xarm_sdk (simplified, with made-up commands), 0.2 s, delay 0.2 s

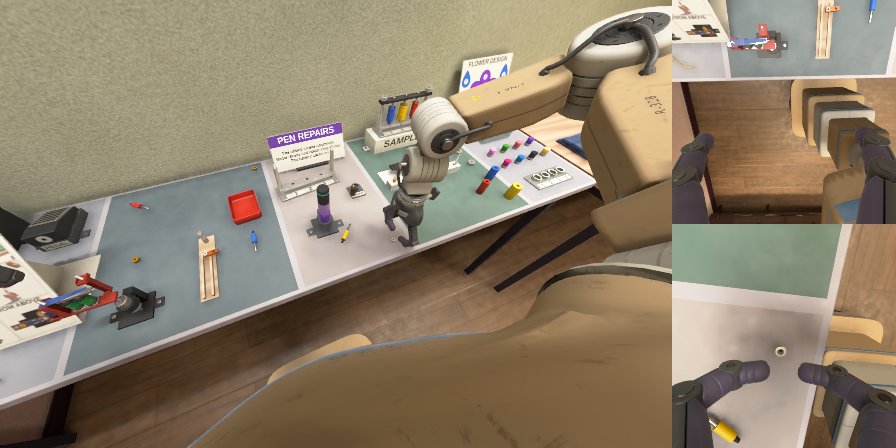R 334 -307 853, 0 0 -100, -100 -5 0, 22, tips 0 -20 130, 0 19 131. L 283 298 1166, 0 0 -100, 0 -100 0, 126, tips 0 75 146, 0 -74 147. Base. Camera 89 -28 1358, 55 -23 -81, -38 -92 0
right.set_servo_cartesian([333.6, -306.7, 852.8, 179.8, 0.2, -87.2])
right.set_gripper_position(151)
right.move_thumb(0.0, -19.9, 130.5)
right.move_index(0.0, 19.1, 130.6)
left.set_servo_cartesian([283.0, 298.4, 1165.8, -179.9, 0.1, 0.0])
left.set_gripper_position(850)
left.move_thumb(0.0, 74.6, 146.0)
left.move_index(0.0, -74.0, 146.6)
base.move(0.0, 0.0, 0.0)

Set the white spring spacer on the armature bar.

right.set_servo_cartesian([335.9, -309.0, 821.1, 180.2, 0.0, -87.1])
right.set_gripper_position(152)
right.move_thumb(0.0, -19.9, 130.6)
right.move_index(0.0, 19.4, 130.8)
left.set_servo_cartesian([283.1, 298.3, 1165.8, -180.0, 0.1, 0.0])
